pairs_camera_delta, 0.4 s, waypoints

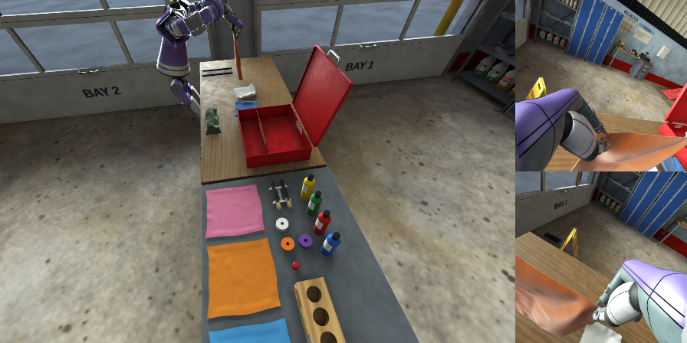R -146 -929 1483, -12 58 81, 98 -7 19, 0, tips 14 42 125, 17 51 126, 6 45 63, -11 43 56. L -195 -1135 1657, 10 99 -13, -98 8 -19, 0, tips 15 -41 123, 18 -54 124, 6 -45 63, -10 -43 55. Base. Camera 1734, -2 -64 -76

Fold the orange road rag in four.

R: position x=+0 y=+21 z=+22 rotation rx=+0.2 ry=+0.6 rz=-0.3 grip=+1 thumb thumb_x=+3 thumb_y=+23 thumb_z=-9 index index_x=+3 index_y=-22 index_z=-10 middle middle_x=+0 middle_y=+0 middle_z=+0 ring ring_x=+0 ring_y=+0 ring_z=+0 | L: position x=-1 y=+20 z=+23 rotation rx=+0.1 ry=+0.6 rz=-0.5 grip=+1 thumb thumb_x=+2 thumb_y=-15 thumb_z=-6 index index_x=+2 index_y=+15 index_z=-7 middle middle_x=+0 middle_y=+0 middle_z=+0 ring ring_x=+0 ring_y=+1 ring_z=+1 | base forward=+0 left=+0 turn_left=+0.0
